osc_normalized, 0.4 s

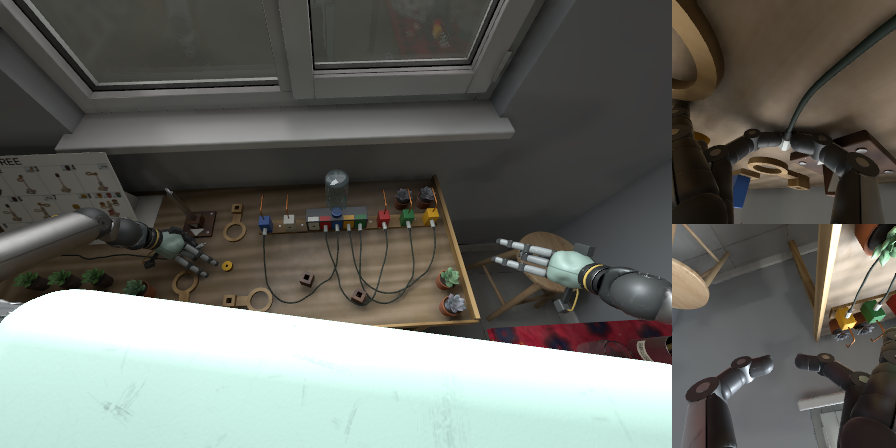R 429 -462 937, 62 12 -77, -3 99 13, 21, tips 0 -20 129, 23 102 129, 0 19 130, -23 103 129. L 407 498 762, 25 -34 -90, 68 73 -9, 7, tips 0 16 127, 23 -100 132, 0 -9 129, -23 -95 136. Base. Camera 117 7 1556, 48 6 -87, 12 -99 0

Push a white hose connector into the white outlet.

[0.000, -0.002, -0.001, 0.000, 0.000, 0.000, 0.66, 0.000, 0.000, 0.000, 0.000, 0.000, 0.000, 0.000, 0.000, 0.000, 0.000, 0.000, 0.000, 0.000, 0.000, -0.006, 0.000, 0.000, 0.000, 1.00, 0.000, 0.000, 0.000, 0.000, 0.000, 0.000, 0.000, 0.000, 0.000, 0.000, 0.054, 0.030, 0.000, 0.000, 0.000]
